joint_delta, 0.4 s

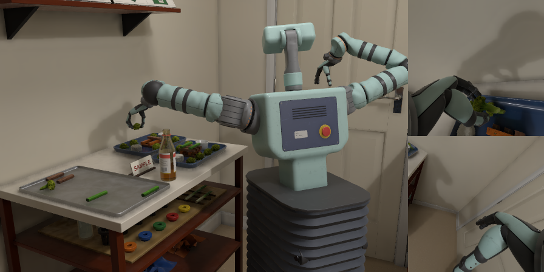R joints 98 124 -48 131 -99 94 -169, 355 -340 277, 0 0 -100, 100 0 0, 81, tips 13 -10 103, 18 89 104, 3 90 105. L joints 96 75 -86 76 97 -102 143, 627 469 102, 20 -3 -98, -12 -99 1, 32, tips 12 -15 105, 20 -60 105, 5 -60 105. Torso joints 194. Base. Camera -1177 796 508, 91 -33 -25, -35 -94 -2

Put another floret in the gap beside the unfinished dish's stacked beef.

R501501501501502500500500 L490378506362472525478485t501494499i500503499m500502499 B500500500
